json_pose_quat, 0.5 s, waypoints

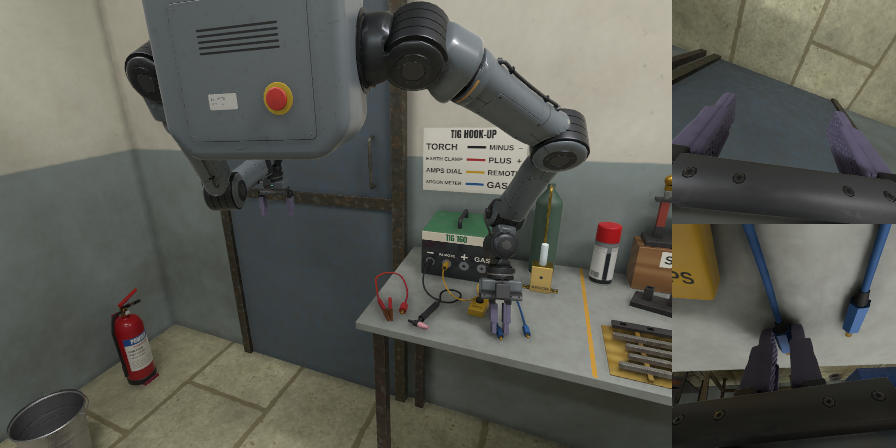R 247 -434 772, -41 -2 -91, 6 -100 0, 17. L 568 298 943, 0 0 -100, 0 100 0, 94. Base. Camera -659 -318 1379, 89 29 -34, 29 -96 -6
{"right": {"position": [0.247, -0.434, 0.772], "rotation": [0.005, 0.978, 0.028, -0.208], "gripper": 0.017}, "left": {"position": [0.568, 0.298, 0.943], "rotation": [0.000, 0.000, -1.000, 0.000], "gripper": 0.094}, "base": [0.000, 0.000, 0.000]}

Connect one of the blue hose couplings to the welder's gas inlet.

{"right": {"position": [0.249, -0.433, 0.785], "rotation": [0.005, 0.978, 0.027, -0.208], "gripper": 0.000}}
